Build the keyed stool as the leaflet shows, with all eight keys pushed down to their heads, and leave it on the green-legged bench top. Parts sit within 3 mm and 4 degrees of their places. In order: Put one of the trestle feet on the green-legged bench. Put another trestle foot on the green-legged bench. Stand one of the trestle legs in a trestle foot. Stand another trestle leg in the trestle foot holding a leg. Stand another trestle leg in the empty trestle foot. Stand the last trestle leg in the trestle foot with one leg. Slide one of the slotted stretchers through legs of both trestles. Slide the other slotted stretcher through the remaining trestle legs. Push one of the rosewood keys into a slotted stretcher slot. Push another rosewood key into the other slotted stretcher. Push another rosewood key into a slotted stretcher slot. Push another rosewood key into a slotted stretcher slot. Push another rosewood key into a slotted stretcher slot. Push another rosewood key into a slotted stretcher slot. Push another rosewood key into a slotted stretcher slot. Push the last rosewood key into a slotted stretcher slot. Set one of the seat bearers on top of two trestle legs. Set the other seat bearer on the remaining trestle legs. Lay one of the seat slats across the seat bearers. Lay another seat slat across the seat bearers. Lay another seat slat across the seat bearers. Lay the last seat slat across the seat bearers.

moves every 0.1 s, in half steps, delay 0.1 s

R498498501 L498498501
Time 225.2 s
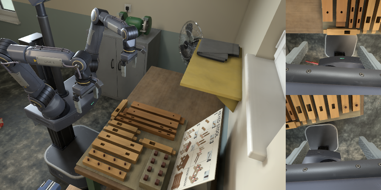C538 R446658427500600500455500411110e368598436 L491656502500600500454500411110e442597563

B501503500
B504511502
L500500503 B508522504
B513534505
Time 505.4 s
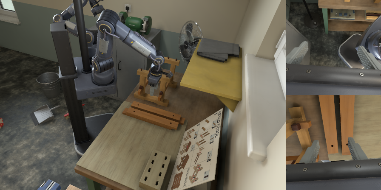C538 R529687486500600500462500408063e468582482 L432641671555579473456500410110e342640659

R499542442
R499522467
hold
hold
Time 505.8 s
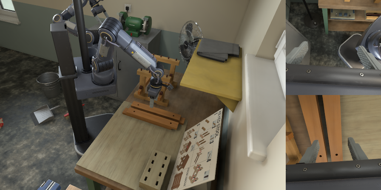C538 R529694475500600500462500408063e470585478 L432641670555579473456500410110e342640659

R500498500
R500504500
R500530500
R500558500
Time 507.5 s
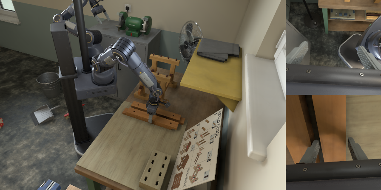C538 R530726475500600500463500407062e485603466 L432641670555579473456500410110e342640659

hold
R500498500500500500490
R500498500500500500490
R500498500500500500490
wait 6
R498496501
hold
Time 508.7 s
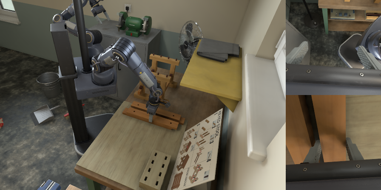C538 R530725475500600500463500407052e485603466 L432641670555579473456500410110e342640659

hold
hold
R500468500
R498436501500498500500
R496408514500488500500
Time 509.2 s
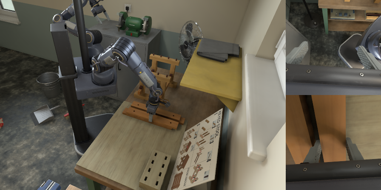C538 R530722475500600500463500407052e482599468 L432641670555579473456500410110e342640659

R493398526498478501500
R494396538498468504500e453444543
R492400542498462504500e455450543
R492400545498460504500
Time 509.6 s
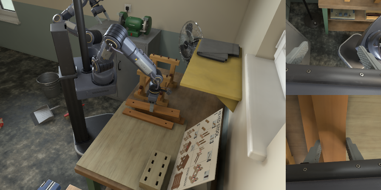C538 R529704480499600499476499403052e475590474 L432641670555579473457500410110e342640659

R491402546498460504500
R491404546498460504500
R492404545498460504500
R495404545498460504500
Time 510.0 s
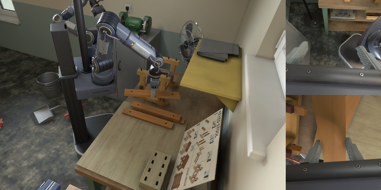C538 R527681490497600496508496400052e463578489 L432641670555579473456500410110e342640659

R499410547498462504500
R510422554500460503500
R519440556501462502500
R533456563506460501500
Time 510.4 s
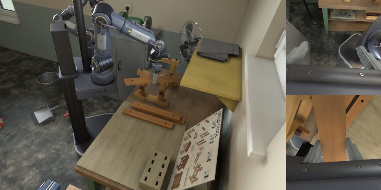C538 R527666499496600494532496405052e459574495 L432641671555579473457500410110e342640659

R543472570507460499500
R553490573507462499500e567540443
R562500578509462498500
R564504580510462497500
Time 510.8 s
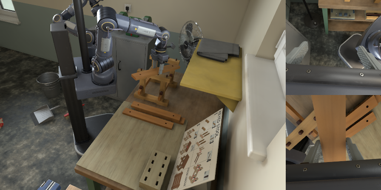C538 R535659513497600497558499418052e467579488 L432641671555579473456500410110e342640659

R563504582510460497500
R563506582507460497500
R565508584506462498500
R566510586503464498500
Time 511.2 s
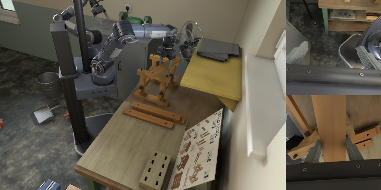C538 R550661532498600503580503440052e492593484 L432641670555579473457500410110e342640659

R562512584499464496500e595556542
R549514571495472497500
R534512549495480497500
R517504525
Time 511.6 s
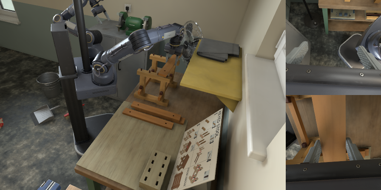C538 R562664548499600501591501460052e508602493 L433641671555579473457500410110e342640659

hold
hold
hold
hold
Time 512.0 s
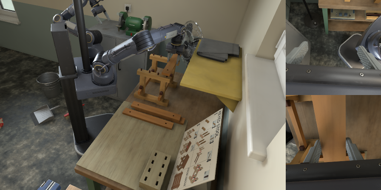C538 R563664550500600500592500462052e509603493 L432641671555579473456500410110e343640659

hold
R498498497
hold
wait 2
R499508496
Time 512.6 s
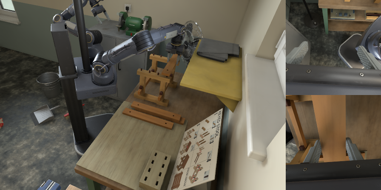C538 R563664550500600500592500462052e509603493 L432641671555579473456500410110e343640659

R499518493497498500500
R501522494
R499520498
R497518500
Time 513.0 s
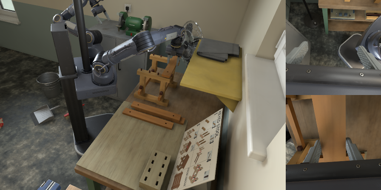C538 R563668549500600499593500463052e509603493 L432641671555579473456500410110e343640659

R499518498
R499518498
R499518498
R499512498
